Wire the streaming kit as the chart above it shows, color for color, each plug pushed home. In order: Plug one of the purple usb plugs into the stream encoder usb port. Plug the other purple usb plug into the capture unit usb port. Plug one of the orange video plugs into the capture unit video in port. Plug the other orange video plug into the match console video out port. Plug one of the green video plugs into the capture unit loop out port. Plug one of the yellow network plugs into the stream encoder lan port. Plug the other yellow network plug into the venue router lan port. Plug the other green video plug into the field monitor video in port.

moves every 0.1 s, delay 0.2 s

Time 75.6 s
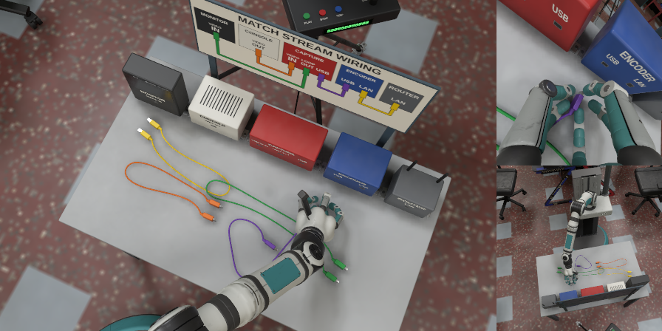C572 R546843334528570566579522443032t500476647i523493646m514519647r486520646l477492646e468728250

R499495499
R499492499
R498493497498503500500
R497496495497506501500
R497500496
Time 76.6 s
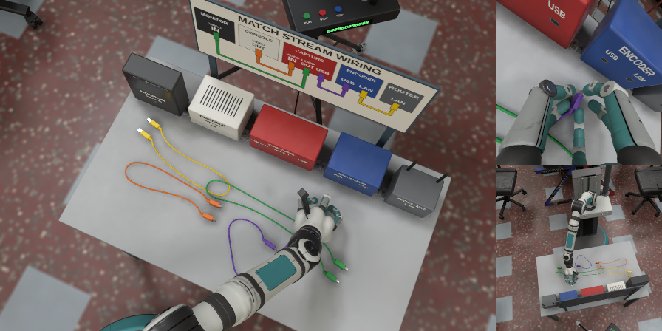C572 R545843333531572562575521438032t500477647i522493646m514519647r486520646l478492646e467727250

R499501498t500501500i499500500m499499500r500500501l500500501
R498501497t500504501i497501501m498497501r502498501l503501501
Rt500503501m499498501r502498501l503501501
R499500498t500504500i496501500m498497500r502496500l505502500
Rt500501500i498501500m499499500r501497500l502501500
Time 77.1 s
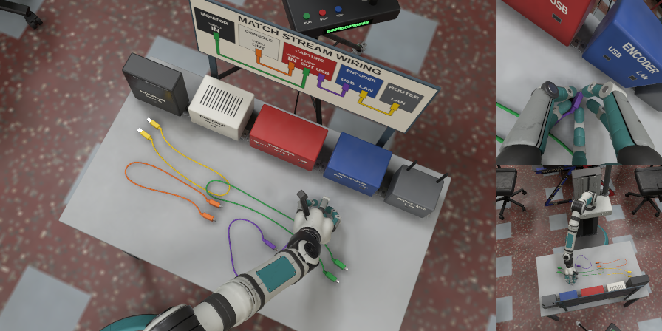C572 R545844332531572562575521438023t500482647i519494647m511515647r488517647l481494647e467727250

R499499499t500504498i495502497m496495497r503495497l505502497
Rt500507497i491503495m494491495r505492495l510503495
Rt500509495i488504493m493490493r507489493l512505493
Ri491503496r505491495
Rt500503498i496501498m497496498r502493497l506505496
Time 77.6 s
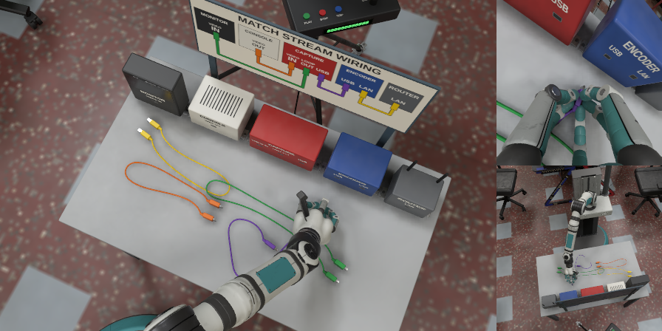C572 R545844332531572562575521438010t500488644i511497643m506509643r493514644l487493645e467727250

Rt500503499
R499496499
R499490499i496502498m497495497l506505496
R499484499t500504498m496495497r503492496l507505496
R500480499i495502498
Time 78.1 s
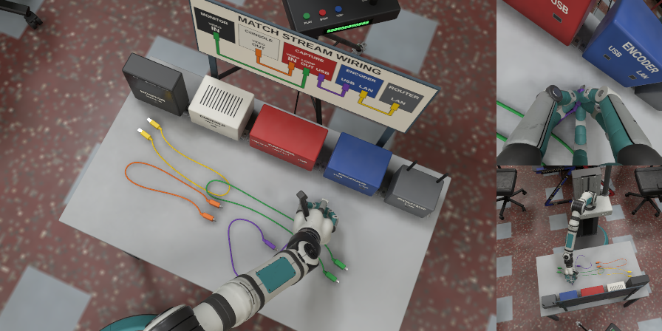C572 R545841332531572562575521438010t500488644i510496643m507509644r493514645l487493645e466726250

R499484499i495502497m496494496r503491496l508505496
R499491499t500505498
Ri495502497
hold
hold
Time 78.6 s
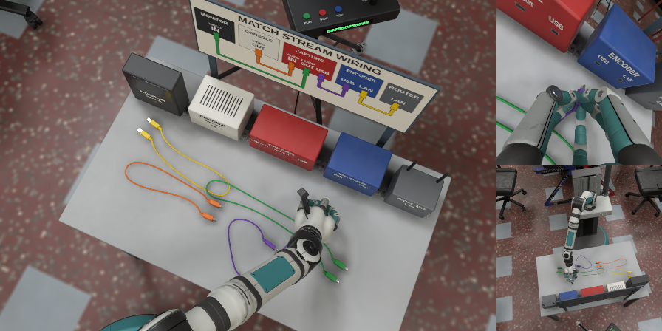C572 R545836332531572562575521438009t500488645i510497643m506509644r493514645l487493645e464722248

Rt500505497i494502497m495493496r503491495l509506495
R500496500
R500482500
R499466499
R499457499
R499459499
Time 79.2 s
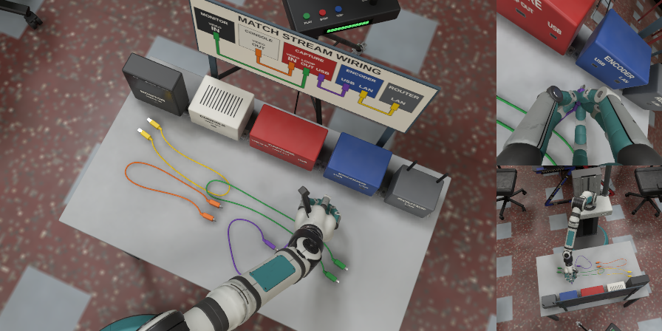C572 R545830332531572562575521438009t500488645i510497644m506509644r493514645l487493645e462719246

R499474499
R499490499
hold
hold
hold
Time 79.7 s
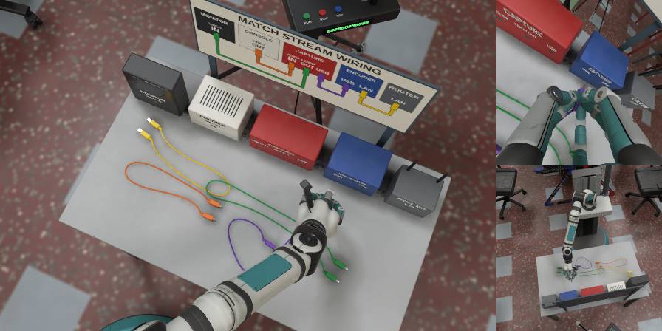C572 R545819332531572562575521438009t500488645i510497644m506509644r493514645l487493645e458714244

hold
B500496500
B500484500
B500469500
B500462500
B500468500
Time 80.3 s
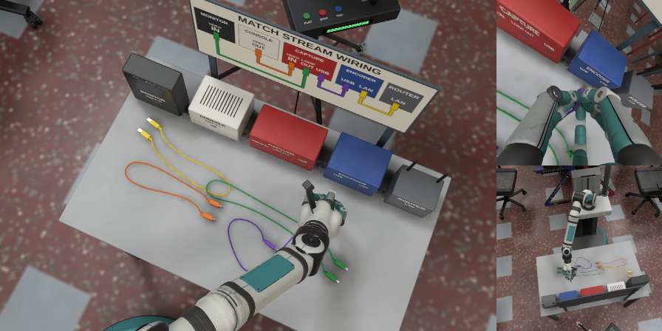C572 R552818329531572562575521438009t500488645i510497644m506509644r493514645l487493645e464714241

R499499500 B500484500
hold
hold
R498498500500500499500
hold
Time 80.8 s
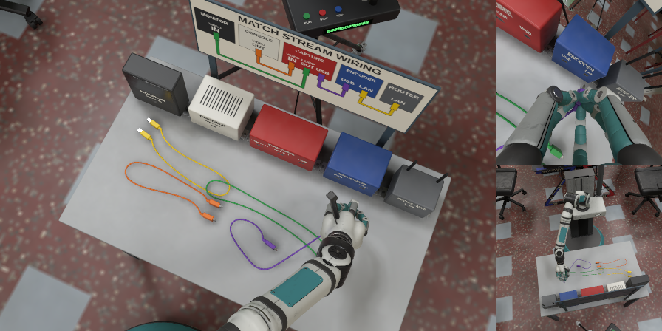C572 R557818326531572562575521438009t500488645i510497644m506509644r493514645l487493645e471714238

hold
hold
hold
hold
R498488500506503507500t500507496i493503495m494492494r504489494l510506493
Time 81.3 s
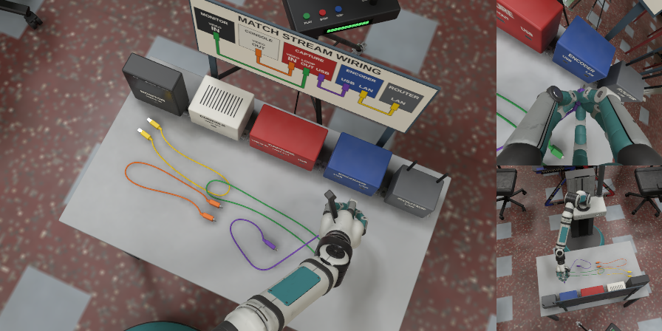C572 R558819326531572562575521438009t500488645i510497644m506509644r493514645l487493645e472714237

R498479500513506515500i491503495m494491494r505488494l511506493
R497482501517507523500r505488493
R496492502518507528500l511507493
R496502504517507531500t500508496
R496507504516506532500
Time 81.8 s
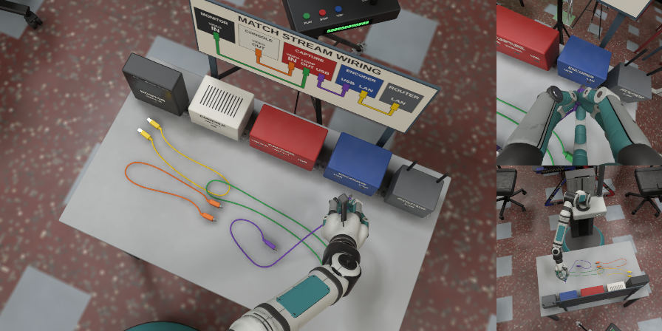C572 R556812327517564575557555439008t500488645i509497644m506508644r494513645l488493645e475715235

R495512505515505533500
R495516505515504533500
R496520506514502533500m493491493
R497523507513500533500
R497526509512498532500
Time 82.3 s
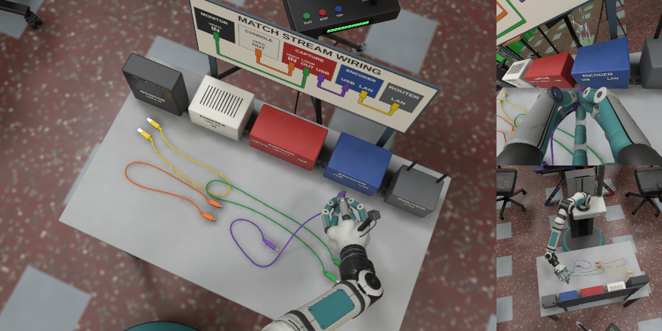C572 R554820331488541590501591458008t500489645i509497644m506509644r494513645l488493645e488730236

R497529511511497529500
R499528512509496522500
R501524512508495515500
R502519512506496507500
R502514511504498501500
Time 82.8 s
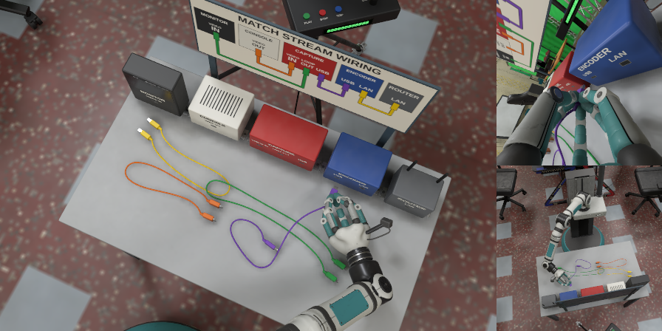C572 R553833337469518593466590471008t500489645i509497644m506509644r494513645l488493645e499761240

R501506506
hold
R499499500500501499500
R499499500
hold
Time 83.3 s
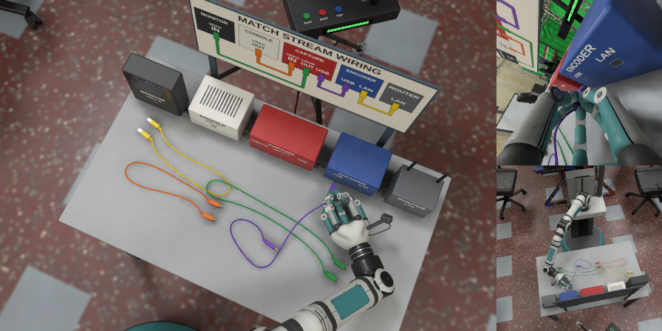C572 R554837340468515593466590474008t500489645i509497644m506509644r494513645l488493645e500770242

Rt500510494i488504492m491488491r508485490l515508490
R500498501t500519487i477508481m485478480r514475480l527512479
R500499503499499501500t500525480i469510471m480472469r519469469l534515468
R500500504t500523483i472509475m481474473r517471473l531514472
R501499504t500517489i480507484m486480482r512477481l524512481
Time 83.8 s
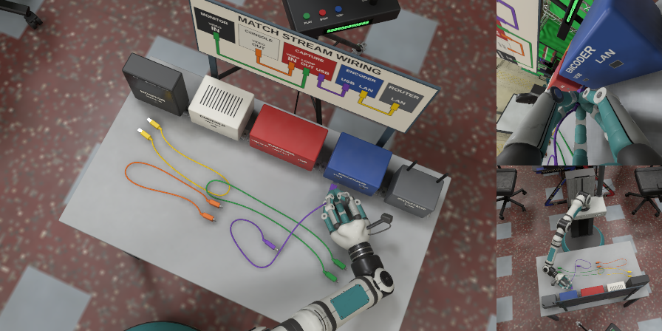C572 R554837341467515593466590473004t500491644i507498642m505507643r496512644l490493644e499771242

R501499504500500501500t500518487i479507482m486479480r513475479l525512479
R500499504499500501500t500496503i507498505m503504504r494501503l495501503
Rt500499503i503499505m501501504
R499498501500500500500t500501502r495501502
Rt500505500i498501501m498496500
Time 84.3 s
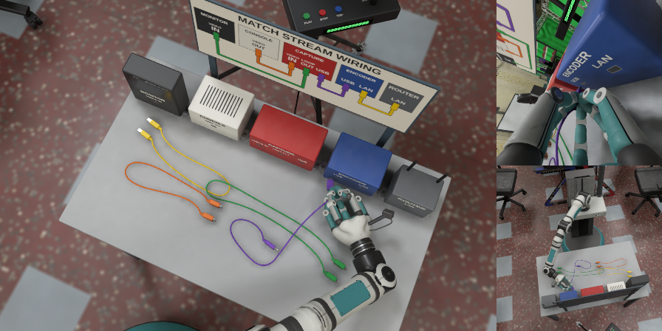C572 R555837343467516593464589472010t500488647i510497645m506510646r492513646l487494646e499774243

Rt500507499i496501500m496493501
Rt500507499i494502502m496493501
R498497497499502498500t500508499i493502502m495491499
R495495492498504496500t500509499i491502500m495491497
R493492489498505491500t500510498i490502497
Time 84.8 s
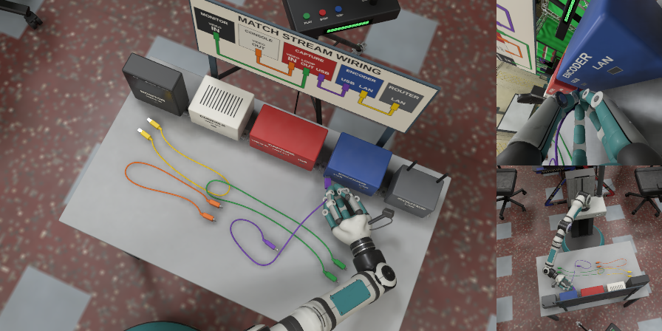C572 R555837343468517593465589472008t500491649i510498651m504509651r490514647l485495647e499772243

R492492490498506486500t500513493i484504492m493486493r506491495l510504495
R492492492497506481500
R492492492495506476500i484502492m496487493r507491495l510504495
R492493492493505471500t500512493i484501492m497486493r506490495l510505495
R491494493492503467500t500513493i482502492m496485493r507489494l510505495
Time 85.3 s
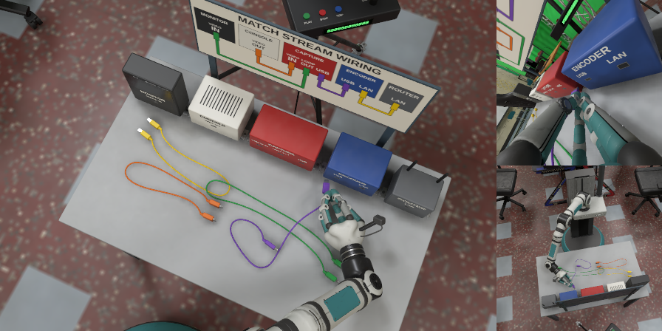C572 R552834338485528595488595470003t500494649i507501650m497506649r491514647l488495646e495749241

R491496494490501465500t500512493i484501492m497487494r507490494l509504495
R492497495488499465500t500511494i486501493m498489495r506491495l507504496
R493499495486497465500t500510495i487501494m499491496r505493496l506503497
R493501496485495466500t500509495i487500495m500492497l505503497
R493503496483493467500i488500495r504494496l504503497
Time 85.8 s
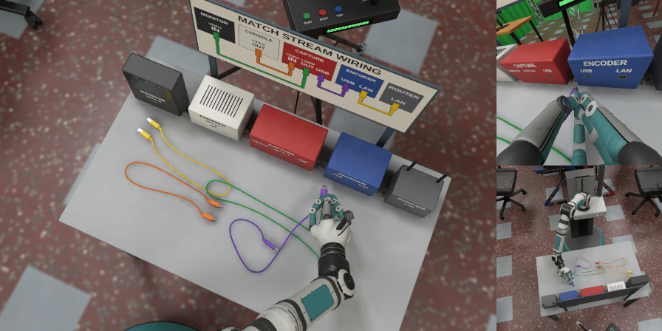C572 R549834334512549586549573452003t500493649i509501651m497504648r490514648l488495647e484730241

R493506497482492468500i488500495m501493498r504494497l504503498
R495509497483492473500t500509496r504495497
R496511498486493480500t500508496i489500496m501494498l504502498
R497508499491496488500r504495497l504502498
hold
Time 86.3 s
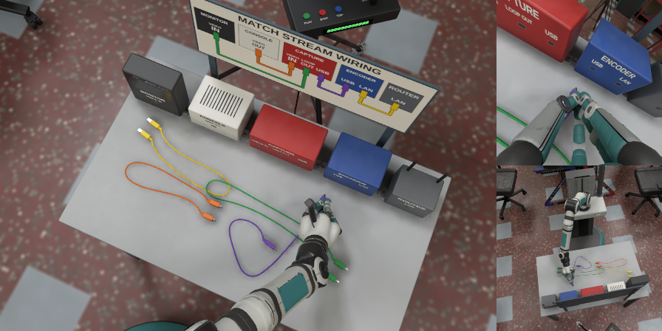C572 R547838333528562574579529446004t500493650i509501651m497504648r490514648l488495647e476723244

R499500499
Ri490500496
Rl503502498
hold
hold
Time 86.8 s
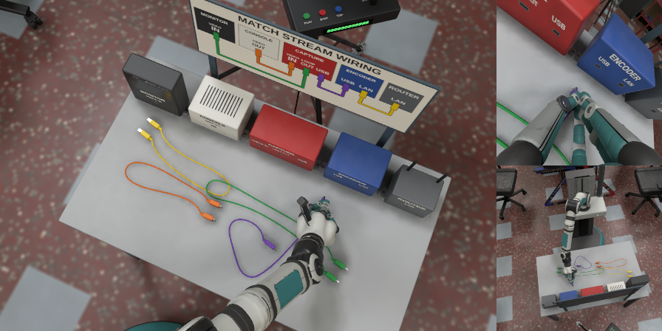C572 R546839333529563572581524446004t500493649i509501651m497504648r490514648l488495647e476723245

R500499499m502494498
hold
hold
R500501500
R500503500t500509495i488500495m500494498r505494496l505503497
R500504499t500506496i491499496m502496499r504494497l504503498
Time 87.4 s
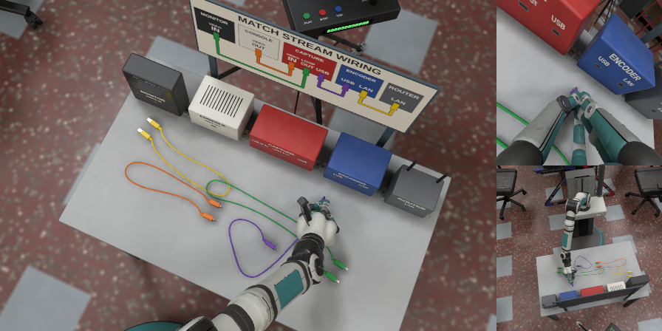C572 R546840333529563572580524446004t500493650i509501651m497504648r490514648l487495647e476723245

Rt500503496i494498496m504499499r506493498l506503499
R499500499t500498497i502496497m508505499r504495499l503502500
Rt500494498i505495497m510508499r502498499l499501500
Rt500495498i504496496m510509499r501499498l498500499
Rl498500499
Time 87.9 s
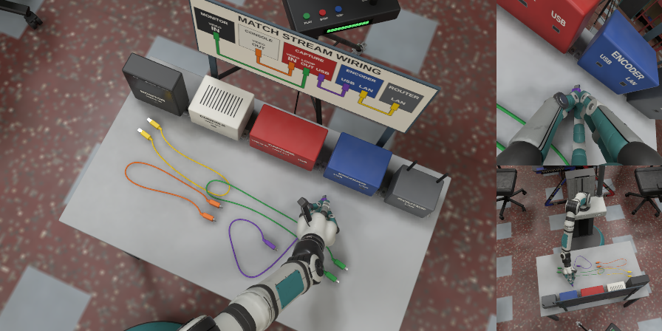C572 R547841333529563572580524446004t500490648i511499650m500504646r491513649l488495648e477724246

Rm504504501
Rt500499500
Rt500496500i504499500m503503500r498503500l497499500
R500498499t500498500i502500500m501502500r499502500l498500500
Rt500495500i505499500m503504500r497504500l495499500
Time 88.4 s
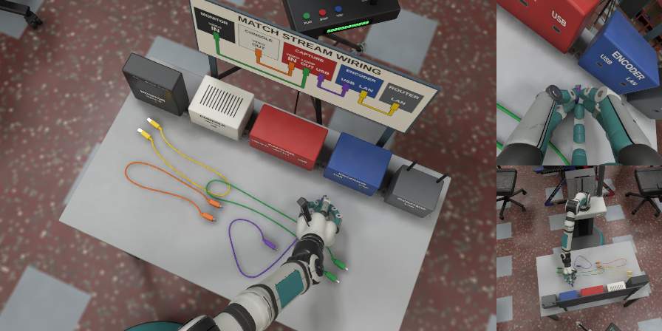C572 R546841333529563572580524446013t500485646i514495647m508512647r491512647l486495647e477724246

R500497499t500499500i502499500m501502500r499502500l498499500
R499496499t500496500i505498500m503504500r497504500l495498500
R499495499t500498500i502499500m501502500r499502500l498499500
R499494500t500495500i505499500m503504500r497504500l495499500
R500493500t500494500i505498500m504505500r496505500l495498500
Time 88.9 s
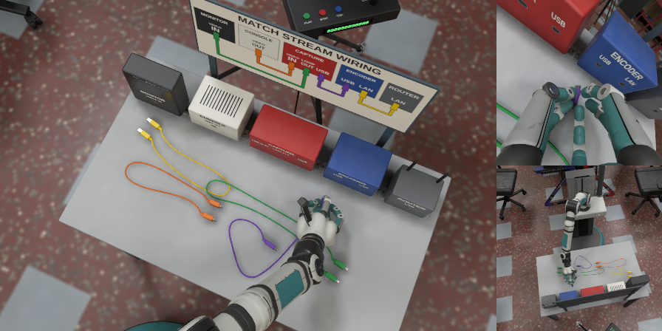C572 R547840333529563572580524446023t500480646i519494647m511516646r489516646l481494646e476724245

R500493499r497504500
R499494499i503499500
hold
hold
R500499499
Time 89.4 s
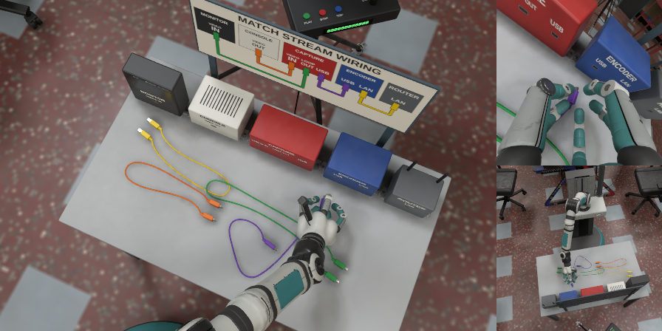C572 R547837333529563572581524446036t500474646i525492647m516521646r485521646l476492646e475722244

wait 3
R503499504497496501500i499500500l501500500
R507499509495493501500t500503499i495502498m497496498r503496498l505502498
R510500511493493502500t500501500i499500500m500499500r500499500l501501500
R509500510494493502500i498501499m499499499r501498499l502501499
R507501505496495501500t500504499i495502498m497496498r503496498l505502498
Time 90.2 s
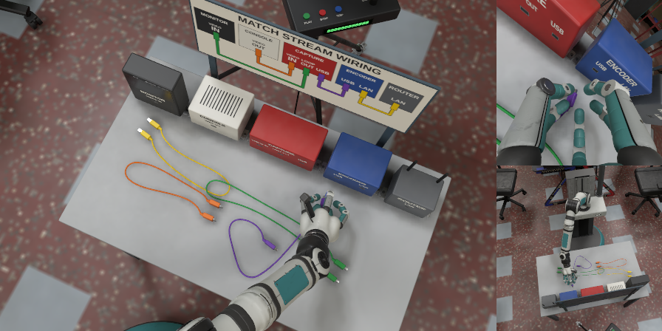C572 R548838335524567571584523450033t500475646i522493646m514520645r486519646l478493646e477725246

R505503500t500499500i500500501m500501500r500501500l499500500
R504502498t500499500i503499501m501501501r499502501l497499501
R504502497t500498501m502502502r498503502
R505502497
R505502498
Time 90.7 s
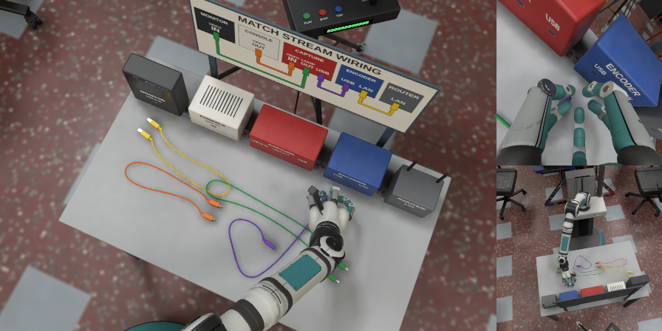C572 R552839337519571568586522454033t500475646i522493646m514520645r486519646l478493645e479728246

R504503498l497500502
R502503498l496499502
hold
hold
R499496498
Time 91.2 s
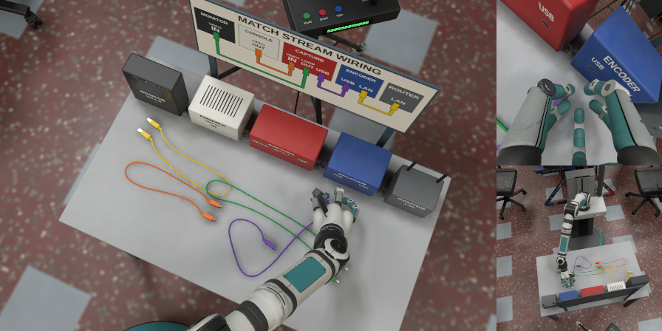C572 R554841336519571568586522454034t500475647i524492646m515520646r486520647l477492646e481730246

R497493496
R488493494l499500500
R481496492l501500500
R485499494
R494499497
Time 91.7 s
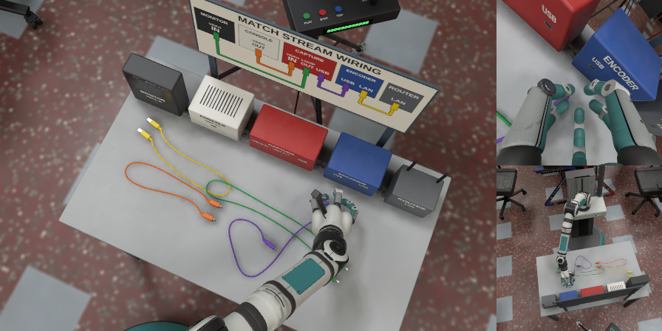C572 R551839335519571568586522454034t500475647i524492646m515520646r486520647l475492647e478726245

hold
hold
hold
hold
R497499499500505500500m499500500r500499500l501501500
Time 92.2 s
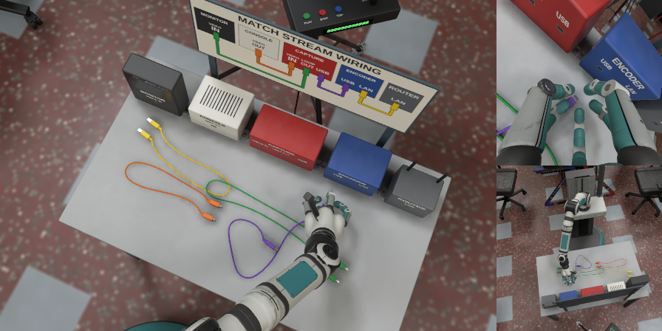C572 R549839334519571568586522454034t500475647i524492646m515520646r486520647l476492647e478725245

R494499497500510500500t500504499i495502498m497496498r503495498l506502498
R493499496500511500500t500501500i499500500m499499500r501499500l501501500
R494499496500511500500t500501499i498500499m499498499r501498499l502501499
R494500497500511500500t500499501i501500501m501501501r499501501l498500501
R494500496500512500500
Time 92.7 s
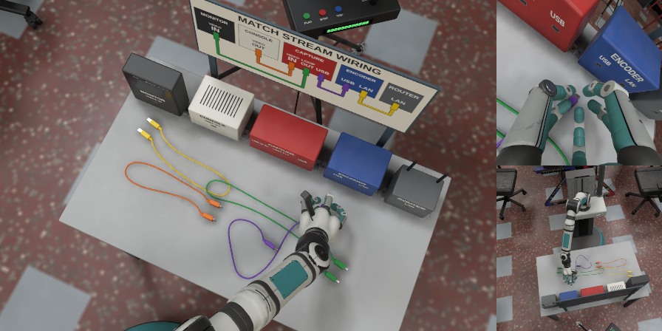C572 R547839333529571565578522441030t500477646i522493646m513519646r487518646l479493646e474722246

R494499496500512500500
R494499496500510500500
R496499498500506500500
R498499499
R500499499500501500500
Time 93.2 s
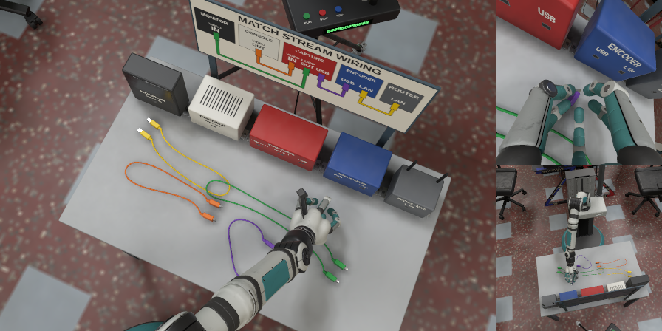C572 R544839331540571559566522428031t500476647i523493646m514519646r486518647l478493647e470719247

hold
hold
hold
R499496500
R497494501500499500500
R495494505
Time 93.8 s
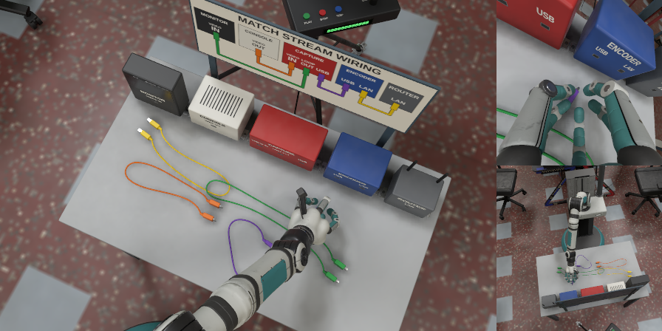C572 R544839331540571558566522428031t500476647i523493646m514519646r486519647l478493647e470719247

R493496510
R492499512
R493501511
R496504505
R499504501
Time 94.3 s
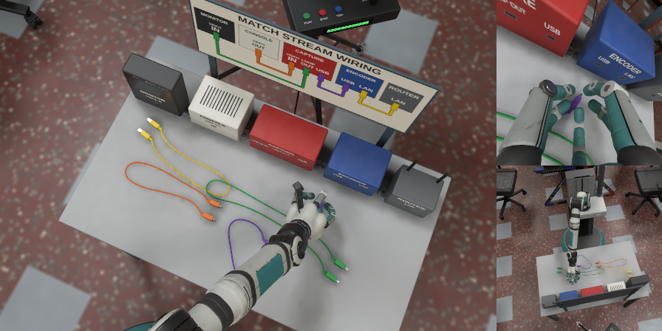C572 R541838336540571558566522428031t500476647i523493646m514519646r486519647l478493647e468719249

R502502497
R505500494
R506500493
R506500493
R506500494
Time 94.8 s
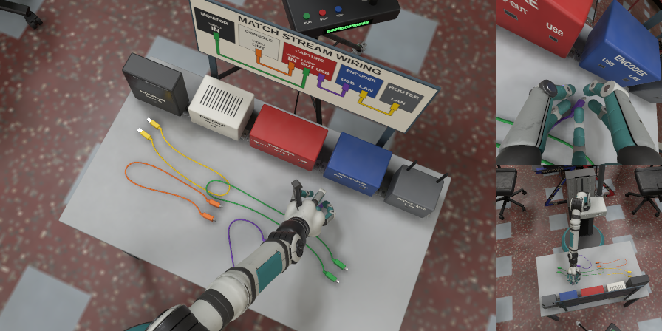C572 R542839335540571558566522428031t500476647i523493646m514519646r486518646l478493647e469720249

R505501495
R504502495
R504503496
R503502496
R502502497
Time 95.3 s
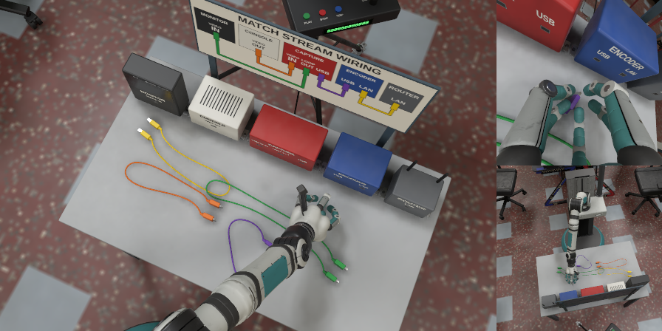C572 R545840333540571558566522428031t500476647i523493646m514519646r486518647l478493647e471721248

hold
Rl499500500
hold
hold
R498499500502500499500t500498500i502499500m501502500r498503500l497499500
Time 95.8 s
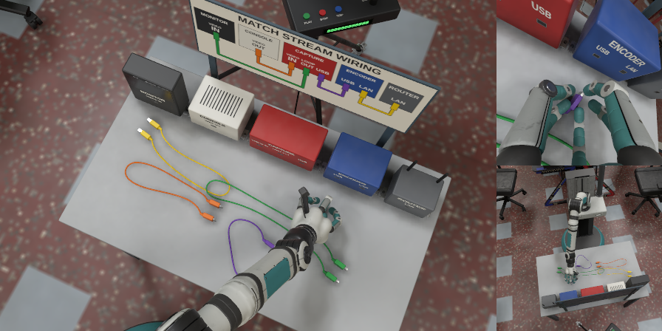C572 R546841332540571558566522428031t500476647i523493646m514519646r486518647l478493647e471721248

R498500500503500498500l496498500
R497501500504500497500m501502500
R498502500504500497500t500501500i499500500m500499500r501500500l499500500
R499502500r501499500
R500503499t500503500
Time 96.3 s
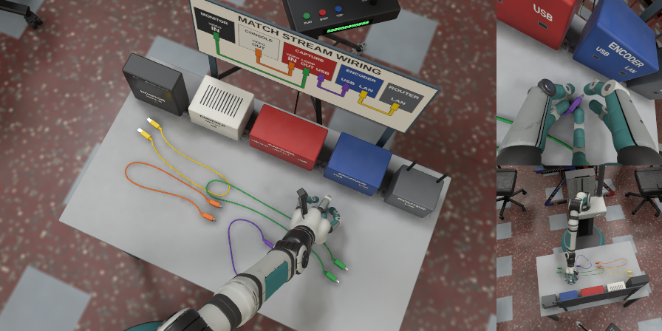C572 R545842333542566562567523430036t500474647i524492646m515521646r485521647l475491647e472722249

R500504499t500504499i497501500m498497500r502497500l504502500
R500504499t500502499i498500499m499499499r501498499l501501499
R500503499t500505497i493502497m496495497r504494497l505503497
Rt500508497i490503495m493491495r506491495l509504496
Rt500505498i493502497m495494497r504494497l505503498
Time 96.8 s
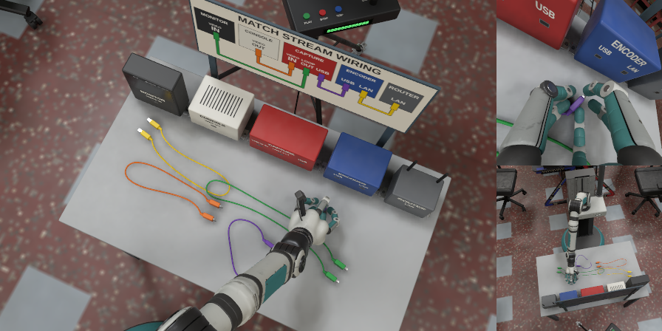C572 R545843333542566562567523430029t500478646i521493646m514518646r487519646l479492645e472723249

Rt500504498i494502497m496495497r504494497l505504498
Rt500503499i495502498m497496498r503493497l505504498
hold
hold
Rt500502500i494503497r502493497l505504497
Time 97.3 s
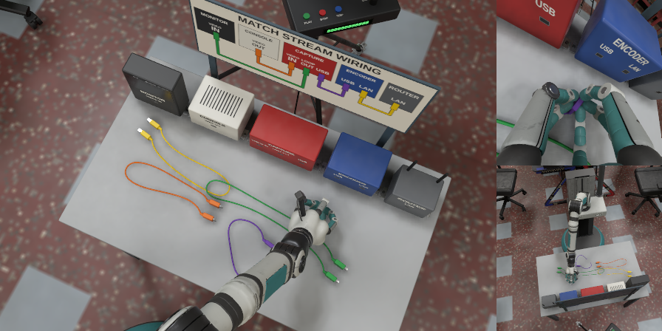C572 R545844333542566562567523430013t500486643i514495643m508510642r492515644l484493644e472723249

Rm498497499l506504497
Rr503493497
Ri495503498m499498500r502494498l504504498
Rl504504498
R499498500r502494497
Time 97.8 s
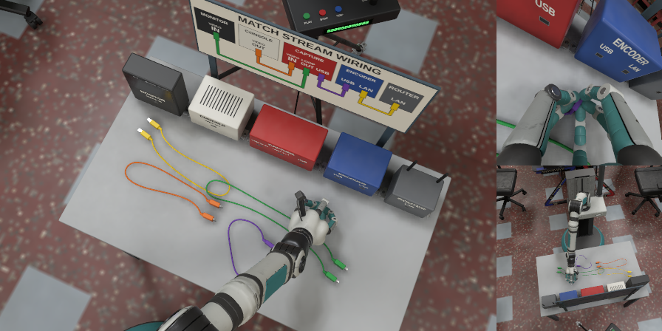C572 R545844333542566562567523430010t500488643i514495644m507509642r493514644l485493643e472723249

R499491500i495502497m498498499
R499483499i494502497r502493497l505504498
R500475499m498498498l505504497
R500471499t500502499
R500480499i494502496m498498498r502493496
